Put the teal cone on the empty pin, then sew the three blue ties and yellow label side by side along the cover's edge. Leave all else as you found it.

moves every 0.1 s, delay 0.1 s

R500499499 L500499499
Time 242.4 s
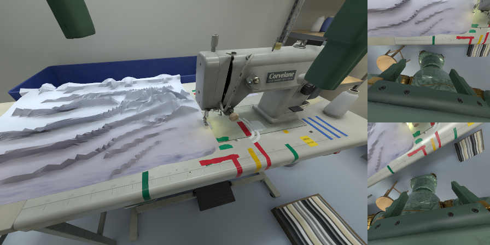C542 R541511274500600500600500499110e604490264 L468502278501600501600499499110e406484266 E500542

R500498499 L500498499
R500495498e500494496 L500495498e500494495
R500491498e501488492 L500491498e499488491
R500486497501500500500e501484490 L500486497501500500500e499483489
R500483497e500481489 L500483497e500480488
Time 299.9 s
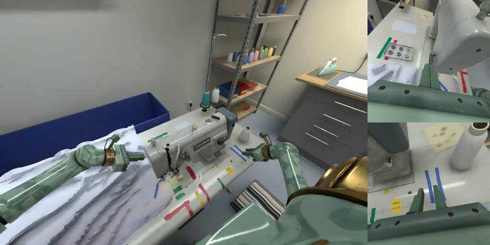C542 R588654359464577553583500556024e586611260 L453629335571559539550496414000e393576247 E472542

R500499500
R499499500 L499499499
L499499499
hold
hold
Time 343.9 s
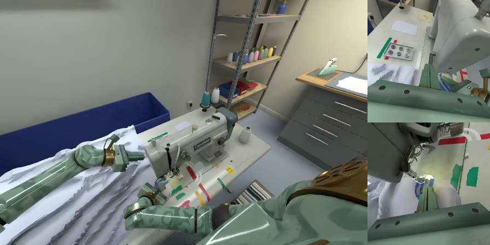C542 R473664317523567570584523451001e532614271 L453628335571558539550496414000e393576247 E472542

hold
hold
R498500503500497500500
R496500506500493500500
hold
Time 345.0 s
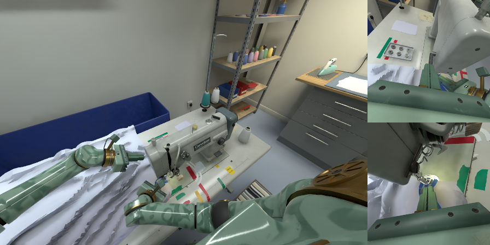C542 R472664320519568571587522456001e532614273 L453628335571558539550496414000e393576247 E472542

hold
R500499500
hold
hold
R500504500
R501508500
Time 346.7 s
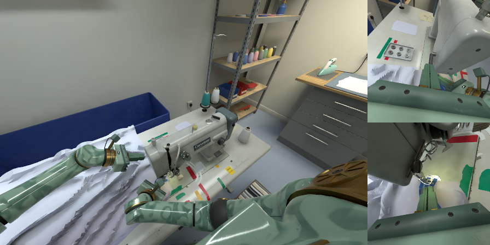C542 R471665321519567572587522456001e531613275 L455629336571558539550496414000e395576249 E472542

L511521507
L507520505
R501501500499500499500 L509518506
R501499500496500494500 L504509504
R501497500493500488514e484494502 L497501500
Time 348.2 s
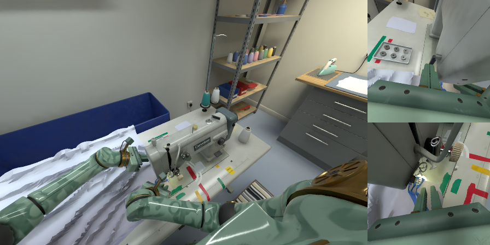C542 R481657312521582554593500464011e541616273 L462639341571558539550496414000e405582254 E472542

R541492484480488508500e557500498
R541492484480488508495e555495501
R541492489480488507500e554490504
R541491494481490507500e552486507
R541489502486495507500
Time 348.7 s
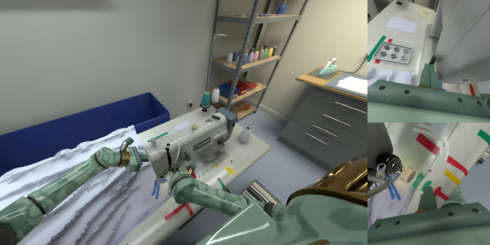C542 R504653304497598519599506486000e576614273 L462640341571558539550496414000e405582254 E472542

R541489511491502506500
R540489520494506505500
R540489526496507505500
R539489529496507505500
R540489531496507505500
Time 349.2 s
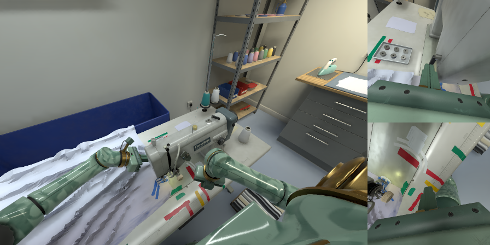C542 R526647313486599506597515479000e599601277 L462639341571558539550496414000e405582254 E472542

R540489531496507504500e528475503
R539488530497508504500e523478501
R538487531497508505500e520480501
R537486532497506505500e515483501
R537485533502501507500e511489494
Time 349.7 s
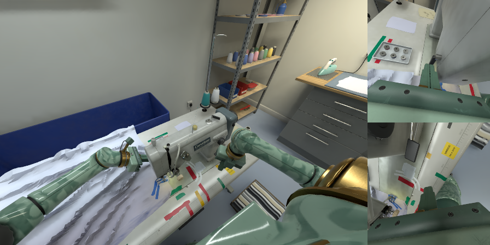C542 R545641328478598502592521466000e610590278 L462639341571558539550496414000e405582254 E472542

R535484534509496509500e507497486
R534483534513493510500e502503486
R534481535514492510500e498505490
R533480535514492510500e496505496
R532480535514491510500e495504503
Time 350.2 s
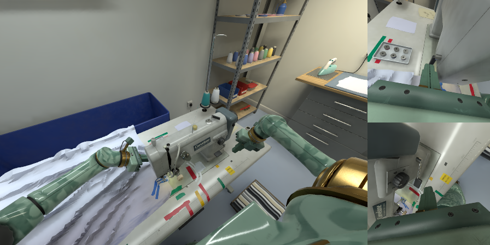C542 R567631349459590515588544479000e613589273 L462639341571558539550496414000e405582254 E472542

R532480535514491510500e495503510
R532479535514492510500e495501516
R530479535514492510500e495498522
R527478536514492510500e493495528
R518479538514493510500
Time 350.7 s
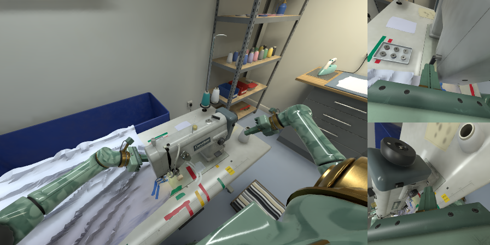C542 R582621366440576527579561504000e611589280 L462639341571558539550496414000e405582254 E472542

R507480542515494510500
R495481546515495510500
R487483545513496509500
R489489528508498505500
hold
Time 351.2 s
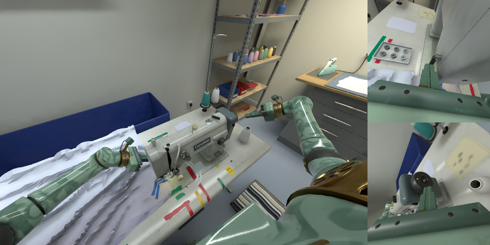C542 R584610391423552537563571531000e601583303 L462639341571558539550496414000e405582254 E472542

R499499500
R500499499500500500500 L500499499
hold
hold
R490510498
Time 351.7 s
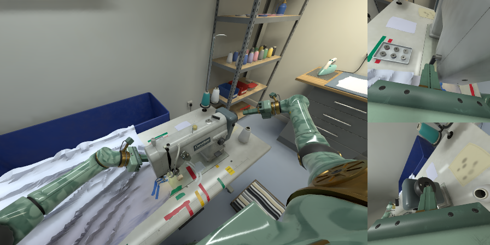C542 R584609391423551537563571532000e601583303 L462639341571558539550496414000e405582254 E472542

R480519495
R478517492
R482512492
R485523502
R482534515
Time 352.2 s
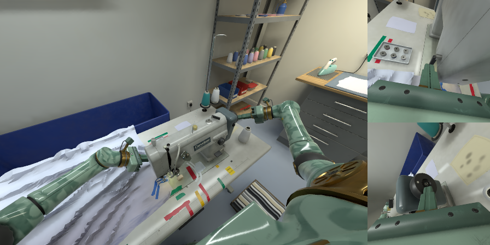C542 R576616389423551538563571532000e598590299 L462639341571558539550496414000e405582254 E472542

R472517528
R469485532
R485461510
R503457483e517502484
R514484465e520512470
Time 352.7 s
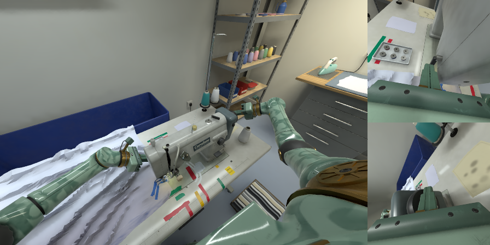C542 R568616399424552538564571531000e591586308 L462640340571558539550496414000e404582253 E472542

R516513461e513516469
R502536483
R484541508
R472516526
R469488530
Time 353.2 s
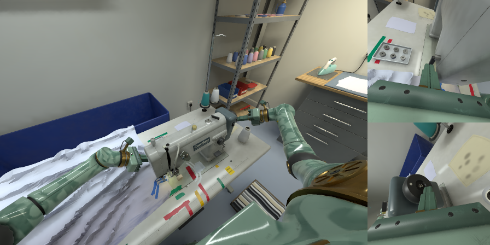C542 R574622393423551539563571532000e593591303 L462639341571558539550496414000e404582254 E472542

R483463511
R501458484
R513483466
R516511462
R503535481
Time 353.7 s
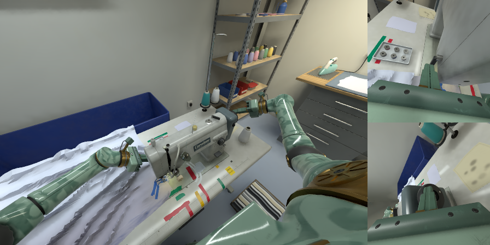C542 R572611394424552539564570531000e595588302 L462640340571558539550496414000e404582253 E472542

R485542506
R472518526
R469489531
R483463512
R501458485e514502487
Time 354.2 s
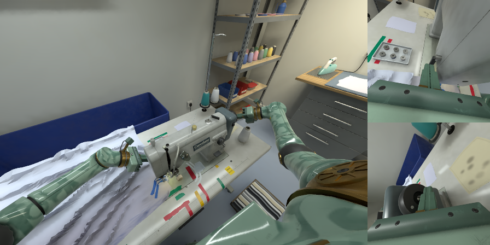C542 R569621399423552538563571531000e589587308 L462640340571558539550496414000e404582253 E472542

R513482466
R516510461
R503535481
R486542506
R472519525
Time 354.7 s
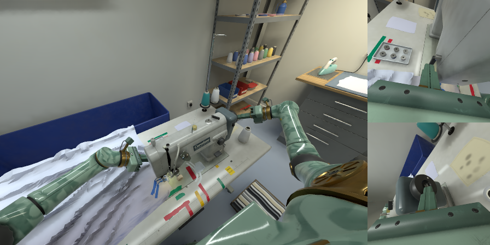C542 R575618390424551539563571531000e595591300 L462639341571558539550496414000e404582254 E472542

R469489531
R482464512
R500457486
R513480466
R517509460
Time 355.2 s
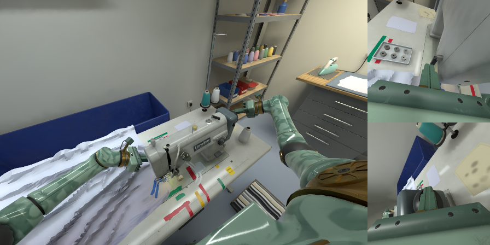C542 R571611396424552539564570531000e595588302 L462640340571558539550496414000e404582253 E472542

R504535480e494514489
R486541506e477506514
R472519525e475492530
R468490531e480483532
R482464513
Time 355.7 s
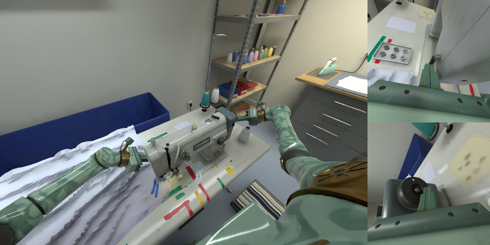C542 R571623395423552539563571531000e590590305 L462639341571558539550496414000e404582254 E472542

R500457487
R513480466
R517508460
R504534480
R487542505
